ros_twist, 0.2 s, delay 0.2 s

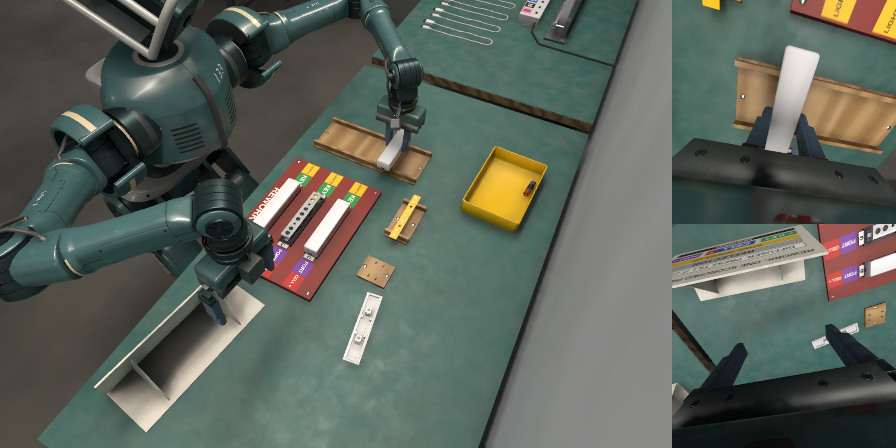R 459 -269 995, 0 0 -100, 0 100 0, 110. L 415 334 824, -1 0 -100, -100 -9 1, 33. Base. Camera 810 -506 1682, -35 50 -79, 83 56 -1

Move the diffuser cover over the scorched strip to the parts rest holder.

right_twist: {linear: {x: 0.000, y: 0.000, z: 0.000}, angular: {x: 0.00, y: 0.00, z: 0.00}}
right_gripper: {position: 0.110}
left_twist: {linear: {x: -0.001, y: 0.002, z: -0.027}, angular: {x: 0.00, y: 0.00, z: 0.00}}
left_gripper: {position: 0.023}
cmd_vel: {linear: {x: 0.000, y: 0.000}, angular: {z: 0.00}}
